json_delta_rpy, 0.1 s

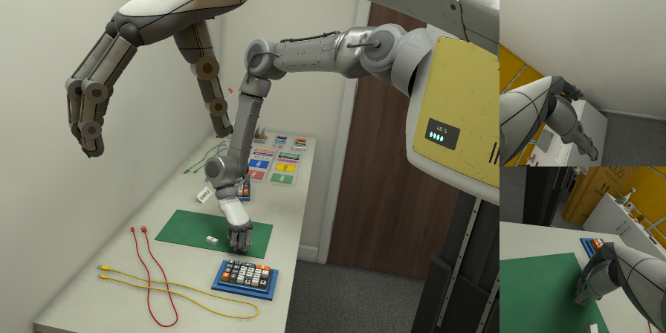R 284 -482 13, 0 -2 -100, -1 100 -2, 1, tips 18 39 123, 19 64 124, 7 47 74, -11 44 66. L 674 36 576, 0 0 -100, -100 0 0, 104, tips 9 10 133, 25 -112 135, 6 -113 135, -11 -113 131. Base. Camera 784 388 697, -47 -79 -39, -87 48 7

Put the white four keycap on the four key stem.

{"right": {"position": {"x": 0.0, "y": -0.1, "z": 4.0}, "grip": 0.00, "middle": {"middle_x": 0.0, "middle_y": 0.0, "middle_z": -1.8}, "ring": {"ring_x": 0.0, "ring_y": 1.0, "ring_z": -2.8}}}
